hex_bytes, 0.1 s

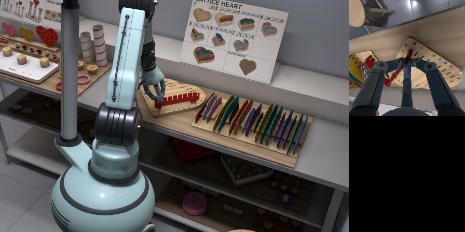R -59 1042 1458, 24 97 -3, -31 10 95, 1, tips 0 -11 146, 6 5 145, -6 5 145. Base. Camera 1906, 0 61 79, 100 0 0

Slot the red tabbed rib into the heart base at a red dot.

80A808832800800800FFF800800800800800800800800800800800800
